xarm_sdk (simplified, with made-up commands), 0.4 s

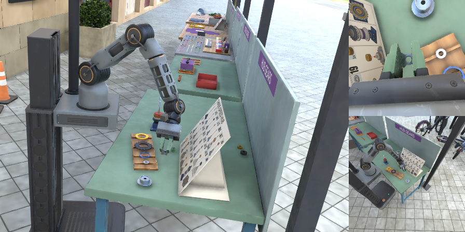R 387 -362 950, -19 -70 -69, -97 26 0, 19. Base. Camera 227 -1645 1617, 13 92 -37, 99 -10 11
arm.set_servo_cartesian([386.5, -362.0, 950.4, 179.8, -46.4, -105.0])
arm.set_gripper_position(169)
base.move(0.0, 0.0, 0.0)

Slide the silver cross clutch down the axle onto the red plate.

arm.set_servo_cartesian([382.6, -263.0, 988.3, 179.8, -46.2, -93.7])
arm.set_gripper_position(127)
